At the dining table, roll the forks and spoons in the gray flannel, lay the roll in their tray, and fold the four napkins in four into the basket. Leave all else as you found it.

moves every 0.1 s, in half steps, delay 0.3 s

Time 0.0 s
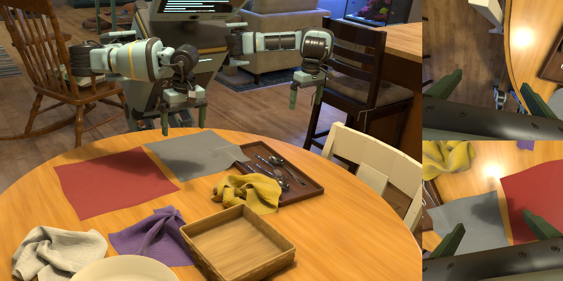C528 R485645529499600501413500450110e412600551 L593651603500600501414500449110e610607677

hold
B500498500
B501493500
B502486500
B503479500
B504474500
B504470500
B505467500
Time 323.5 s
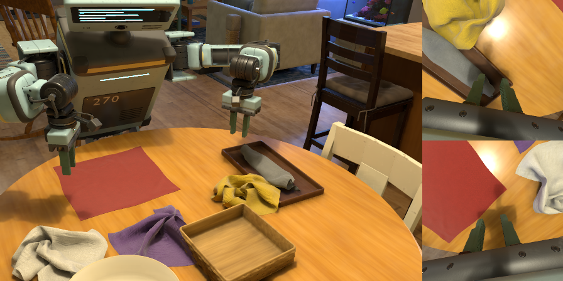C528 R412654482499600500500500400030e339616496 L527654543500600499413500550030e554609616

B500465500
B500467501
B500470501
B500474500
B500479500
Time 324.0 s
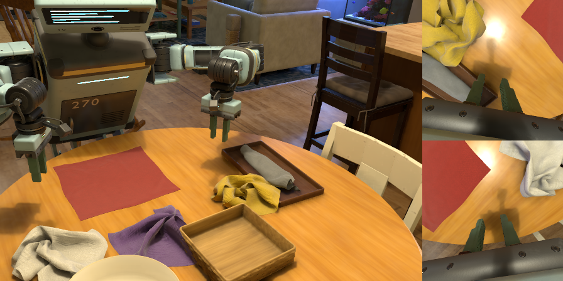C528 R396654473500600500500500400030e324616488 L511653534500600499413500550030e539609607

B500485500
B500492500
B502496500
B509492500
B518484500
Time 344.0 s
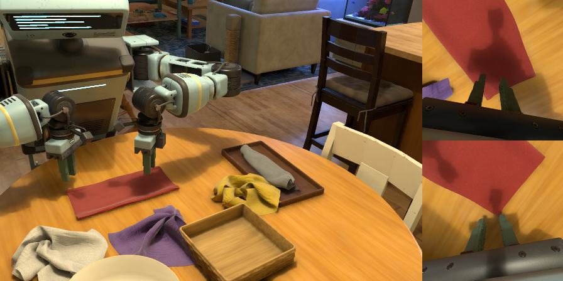C528 R405673504503600495476496403027e341627462 L461670511498600504524497597026e516615566

R505504495501534498500 L474502445499532502500
R505504497501534498500 L470504446499532502500
R505504497501532498500 L465504447499534502500
R505506497501532498500 L461506447499534502500
R505506495501534498500 L456506450499534502500e449498452
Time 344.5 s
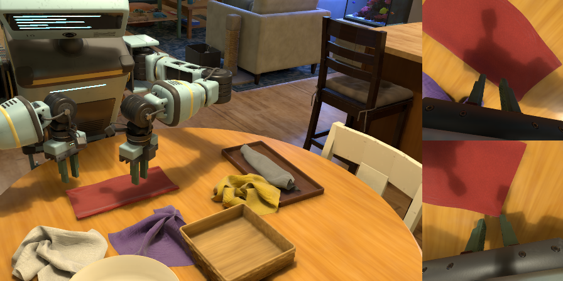C528 R406674503503600496447498415027e342629462 L456670498497600504552498585026e509617555

R505508495501534498500 L448508454499532502500e448498456
R507508496501530498500 L443510459498532501500e445502458
R505510497502524499500 L436516461498526501500
R505512497502520499500 L432524462500520500500
R503514497501516498500e496500499 L437526466500514500500
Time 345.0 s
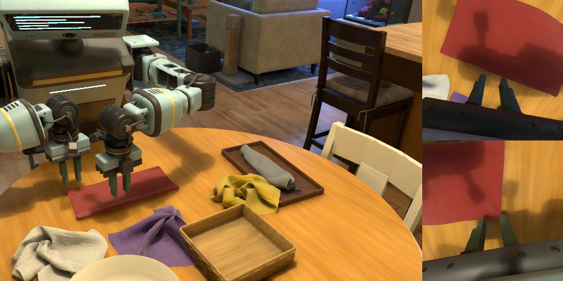C528 R408676502503600495424499435027e343630462 L444672484497600505576499565026e496617542

R503514497500512500500 L445524472498510501500
R502508499500508500500 L460518480498508501500
R502506499500506500500 L470514487500506500500
L483508493
R500502500
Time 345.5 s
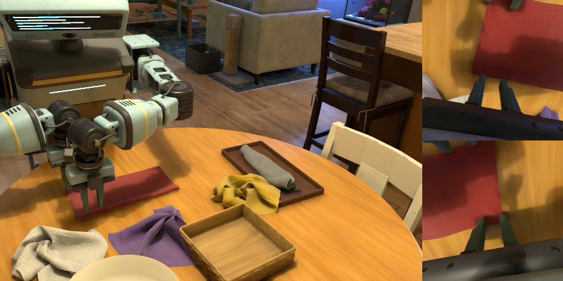C528 R409679501502600496415500448027e343632462 L428678475497600505585500552026e480621533

hold
hold
R500508500 L498508501
R498516499 L494516500
R498522499 L494522500
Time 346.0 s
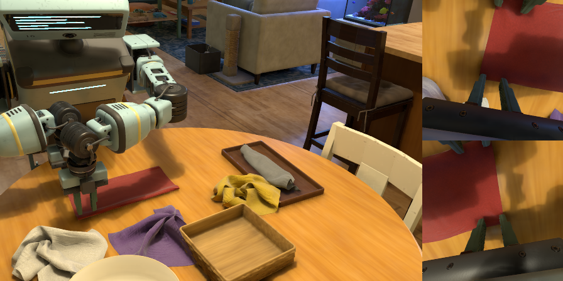C528 R409680501502600496414500450027e343632462 L425680474498600505586500551026e475622531

R498520499 L494520500
R498516499 L493518502
R498512499 L496514501
R498510499500500500497 L498508499
hold
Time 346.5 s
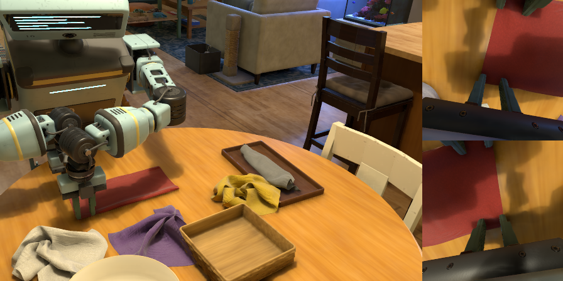C528 R409684501502600496414500450027e342634463 L424684474498600505586500551026e475624530

R498510499500500500490
hold
R500510500500500500509
hold
hold
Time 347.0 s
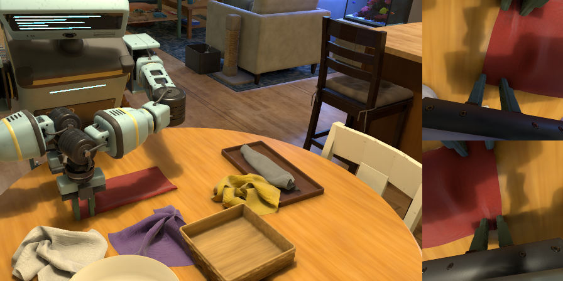C528 R409684501503600495414500450017e342635463 L423684474497600505586500551026e474625530

hold
R498510499502500501495 L500508500500502500495
hold
R498510499500500500495 L500508500502500501495
hold
L502508501501500498495
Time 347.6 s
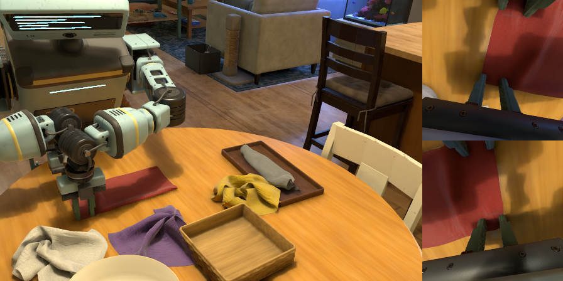C528 R409684501503600495414500450025e342635463 L423684474497600504586500550021e474625530

R500510500502500501495 Le500494500
L502508501502500501496
R500510500500500500495 L502508501502500501500
L504508501502500501497
R500510500500500500497
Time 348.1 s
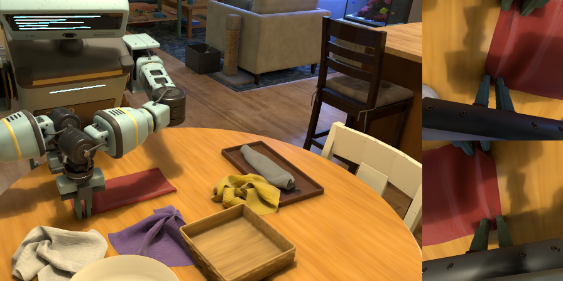C528 R409684501503600495414500450016e341635463 L423684474497600504586500550012e474624530

L502508501501500498497
R500510500500500500497
hold
R500510500502500501497 L502508501502500501504
hold
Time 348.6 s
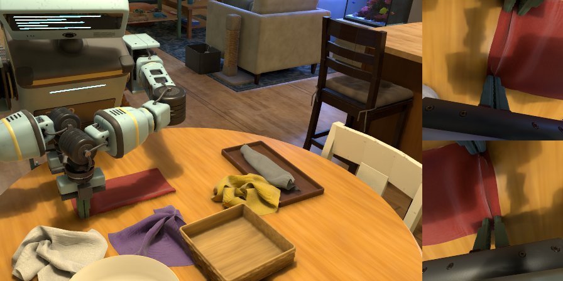C528 R409684501503600495414500450009e341635463 L423684474497600504586501550002e475624530

hold
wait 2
R501498502499500502504 L505494504
R505484504 L507480504
R509466507500500500500 L511464505
R512454508 L514456508
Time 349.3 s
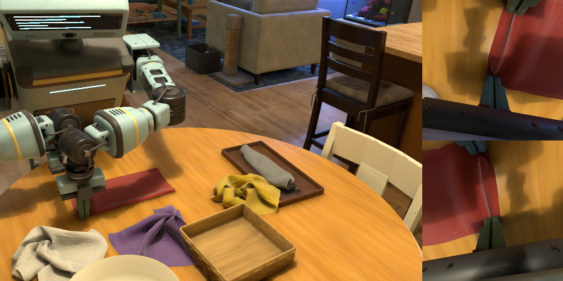C528 R409684501503600496414501450002e341635463 L423684474497600504586500550002e474624530

R518452511 L520452512
R521456514 L521456512
R525458515 L525458515
R529460516e537458502 L528460518e527472514
R530464519e538444505 L532462519
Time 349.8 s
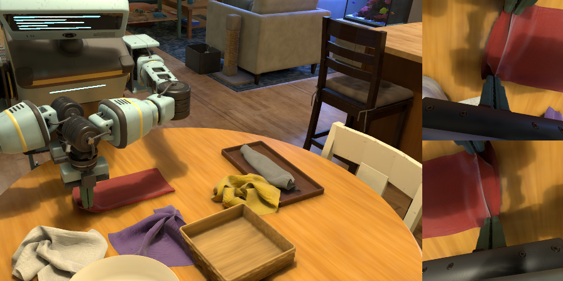C528 R411675503503600496414500450002e346631463 L426675476497600505586500550002e478620532

R531468521e538456506 L536466520
R535472522 L537472523
R539476523 L537476523
R539478523 L539480523
R537482523 L539484523
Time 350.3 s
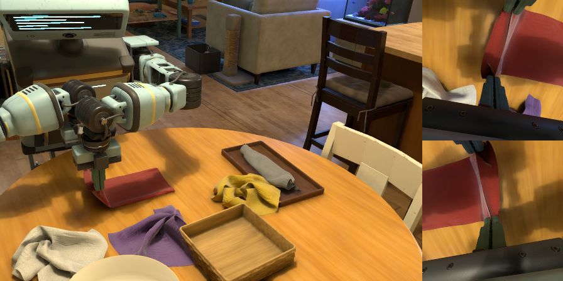C528 R418666507503600495414500450002e356620464 L433666480497600505586500550002e486614536

R534488520 L535488522
R530492519 L528490518
R523494515 L523494513
R516496509 L516496509
R509498505 L509500505
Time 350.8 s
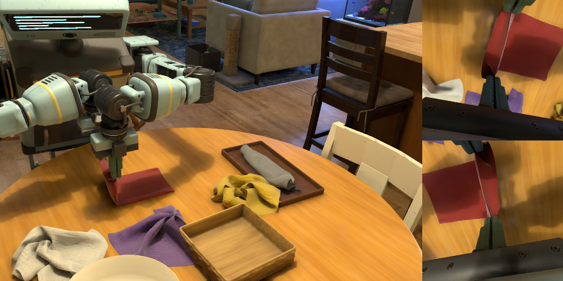C528 R429660514502600496414500450002e368617468 L444660487497600505586500550002e496612543

hold
L500500500
hold
hold
hold
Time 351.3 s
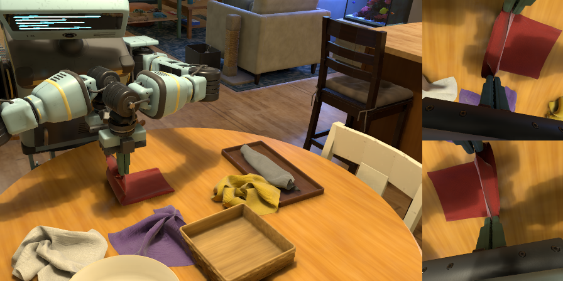C528 R433659516503600496414500450002e372616470 L448659489497600505586500550002e499612545

hold
R512502508 L512502508498500501500
R525504515 L527504516497500503500
R537508523 L538506521496500505500e538506536
R543510525 L543510525496500507500e541508540
R545514525 L543516525495500509500e546514550
R545518525 L545520525495500509500
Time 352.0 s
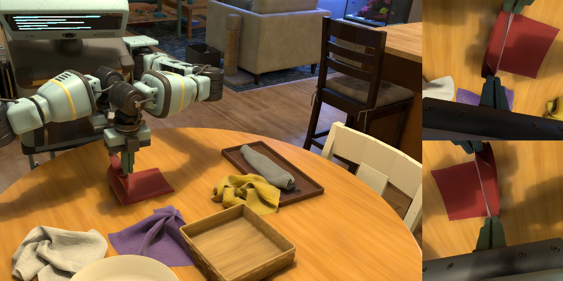C528 R436659518502600496414500450002e375616471 L451659492495600503586502550002e502613548

R542524526501500498500 L543524525495498509500
R541528524501500496500 L539528523496498507500
R537534523 L536534520496500507500
R534538520503500497500 L534538518496500507500
R532540519504500495500e518518516 L531540515496500507500
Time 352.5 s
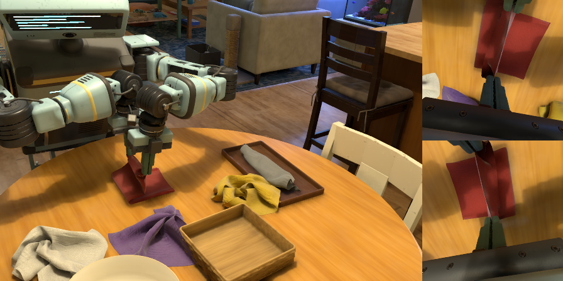C528 R448664525503600496414500450002e386618478 L463664498488599499585511551002e513617560

R529542516504500495500 L527540514496500507500
R523538513502500494500 L523538513496500505500
R520534512 L518532509497500503500e511512526
R514528510503500497500 L512526508e507508519
R509520505 L509518505499500502500e505506512
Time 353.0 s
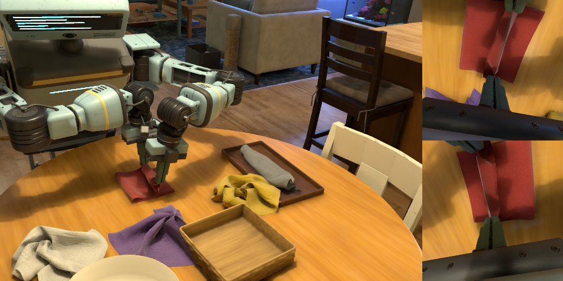C528 R456675530506600498414504450002e392623483 L471675503481598495585519550002e519624571

R504510501 L506510502
L502504501
hold
R499500502
hold
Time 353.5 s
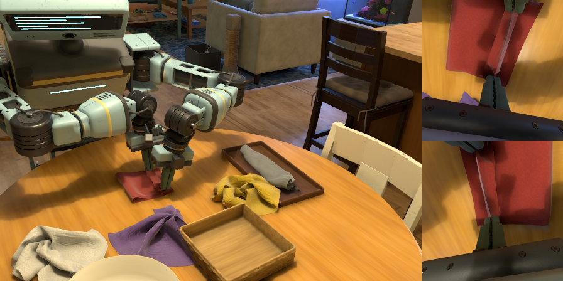C528 R459680532508600499414507450002e393627485 L474680505480598495584520550002e521627576

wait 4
R501502502501500498522 L502500501500500500522
R503502503
R504502501 L504502501
R504500501501498498500 L504502501
R504500501 L504502501
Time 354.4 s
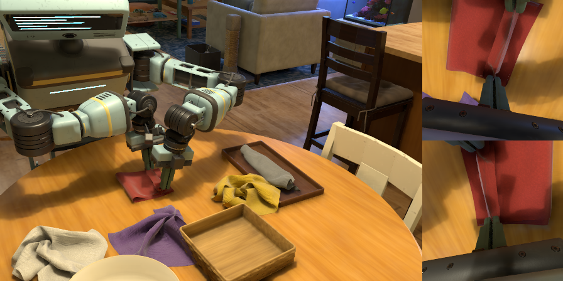C528 R459680532509600499414507450009e393627485 L474680505480598495584520550008e521627576

R504500501
hold
hold
hold
R505502504503500497500 L505500504
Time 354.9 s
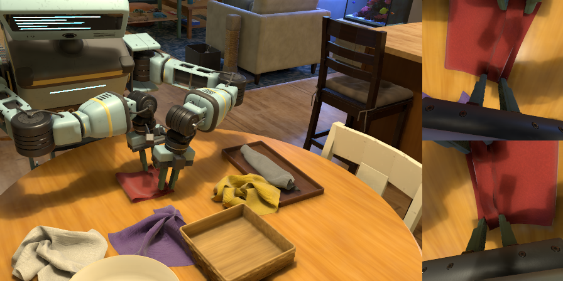C528 R460680533510599500414508449024e393627485 L474680505480598495584520550024e521627576

R512502508504500493500 L512500508501500498500
R518502511505500491500 L518500511501500496500
R521502514507500490500 L520500512504500495500
R523502513507500490500 L520500512504500493500
R523502513505500489500 L520500512504500493500
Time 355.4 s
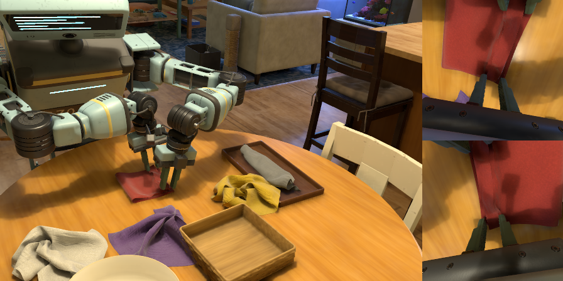C528 R462681534513599501415512449024e393628485 L476680506480598495584519550024e522627577

R520500512505498489500 L518500509504500493500
R516500509505498491500 L516500509504500495500
R513500506504500495500 L510500507504500495500
R510500507503500497500 L509500505
hold
